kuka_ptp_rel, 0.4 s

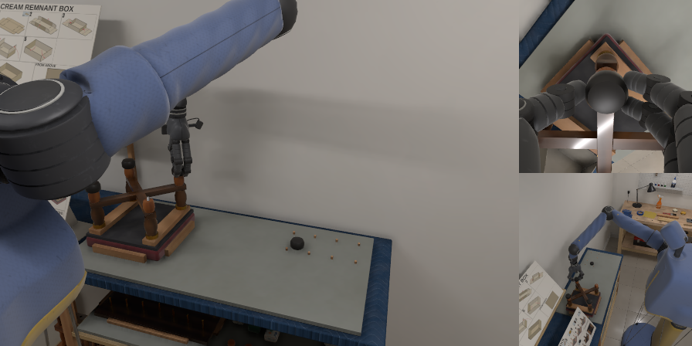R joints 106 19 -117 94 -66 15 -58, 796 -27 230, -3 3 -100, -74 -68 0, 36, tips 0 -31 176, 15 28 178, -15 28 177. Torso joints 849. Base. Camera -352 -666 801, 87 27 -41, 30 -95 1

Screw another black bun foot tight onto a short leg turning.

PTP_REL {A1 -2.30, A2 1.33, A3 3.87, A4 -0.35, A5 -3.22, A6 -1.60, A7 38.05}
GRIP(21.8)
